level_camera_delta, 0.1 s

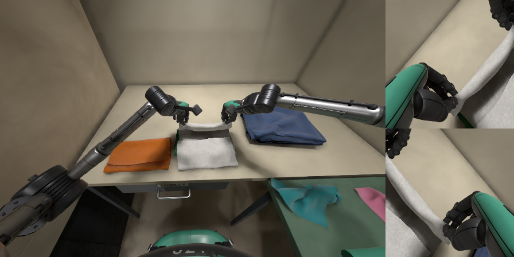R 153 387 417, -2 100 7, -38 -7 92, 0, tips 17 47 121, 21 61 126, 4 55 124, -13 52 122, -28 54 109. L -40 387 410, 2 100 7, -30 8 -95, 0, tips 18 -46 122, 23 -59 127, 4 -53 123, -12 -50 122, -27 -52 109. Base. Head -3 41. Camera 1344, 0 72 70, 100 0 0

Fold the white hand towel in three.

R501501471504500502501t501520489i499480492m501494497r500500500l500501500 L501501471504500499500t501478488i497522491m501505497r500500500l500500500 B500500500
